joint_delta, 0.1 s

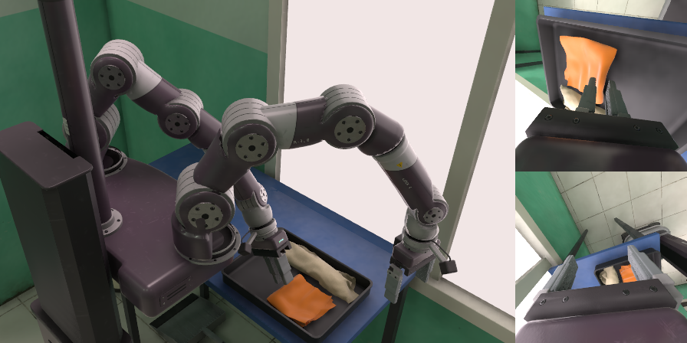R joints 42 31 38 76 -1 36 -122, 379 -476 170, -1 0 -100, -99 16 1, 93. L joints -49 29 89 35 80 19 -26, 297 -195 48, 1 -50 -86, -1 86 -50, 21. Torso joints 808. Base. Camera -444 -794 1041, 60 56 -58, 69 -72 1

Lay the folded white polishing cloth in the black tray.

R500498503499500500500500 L510461517524496504496504 B500500500
